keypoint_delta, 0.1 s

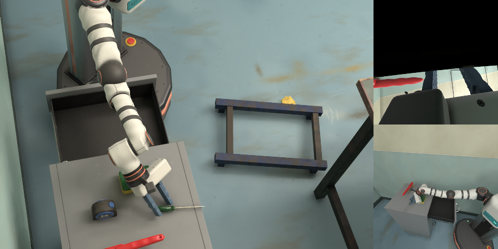R 79 1680 626, 53 63 -56, 64 13 76, 40. Camera 1834, 8 87 48, 100 -10 0

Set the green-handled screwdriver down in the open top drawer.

R504503502505502508494499495
